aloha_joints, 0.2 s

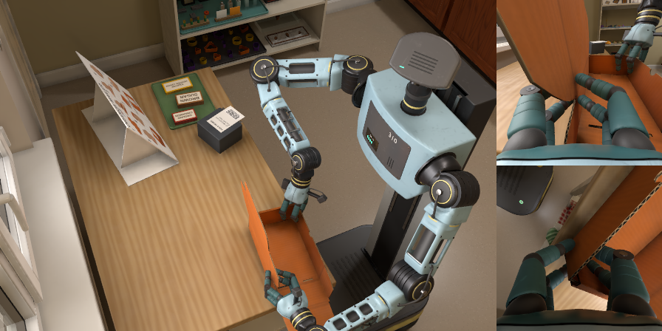R joints 84 38 -111 129 56 -67 63, 355 -55 34, 22 16 -96, 77 58 27, 4, tips 19 -13 128, 19 7 126, -19 19 129, -19 -11 128. L joints 23 19 -4 65 105 -91 -6, 512 136 86, 6 -100 -7, -100 -5 -5, 3, tips 19 2 127, 19 -18 131, -19 -14 132, -19 5 128. Torso joints 664. Base. Camera 900 776 1477, -27 -57 -77, -91 41 1
[0.396, 0.334, -0.078, 1.128, 1.838, -1.584, -0.101, 0.03, 0.019, 0.002, 0.127, 0.019, -0.018, 0.131, -0.019, -0.014, 0.132, -0.019, 0.005, 0.128, 1.464, 0.658, -1.931, 2.245, 0.976, -1.162, 1.093, 0.03, 0.019, -0.013, 0.128, 0.019, 0.007, 0.126, -0.019, 0.019, 0.129, -0.019, -0.011, 0.128, 0.664, 0.000, 0.000, 0.000]

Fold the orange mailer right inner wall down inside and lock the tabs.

[0.404, 0.384, 0.014, 1.028, 1.912, -1.641, -0.157, 0.20, 0.018, 0.014, 0.129, 0.019, -0.024, 0.131, -0.019, -0.019, 0.131, -0.019, 0.016, 0.130, 1.458, 0.654, -1.934, 2.244, 0.961, -1.161, 1.101, 0.00, 0.018, -0.012, 0.128, 0.019, -0.001, 0.121, -0.019, 0.014, 0.127, -0.019, -0.007, 0.127, 0.665, 0.000, 0.000, 0.000]
